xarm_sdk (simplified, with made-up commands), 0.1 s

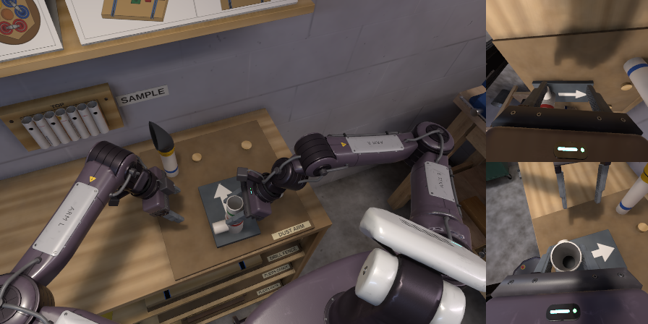R 408 42 125, 18 62 -77, 96 -28 1, 49. L 490 163 102, -8 -43 -90, 98 -19 0, 78. Base. Camera 51 187 921, 51 -25 -83, -39 -92 3
right.set_servo_cartesian([407.7, 41.6, 125.4, 179.5, -40.0, 74.2])
right.set_gripper_position(380)
left.set_servo_cartesian([490.3, 162.9, 102.0, -180.0, 26.3, 79.0])
left.set_gripper_position(600)
base.move(0.0, 0.0, 0.0)

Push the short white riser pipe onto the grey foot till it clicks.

right.set_servo_cartesian([406.9, 41.1, 124.4, 179.7, -39.8, 74.0])
right.set_gripper_position(540)
left.set_servo_cartesian([490.2, 163.1, 101.3, -179.9, 26.3, 79.0])
base.move(0.0, 0.1, 0.0)
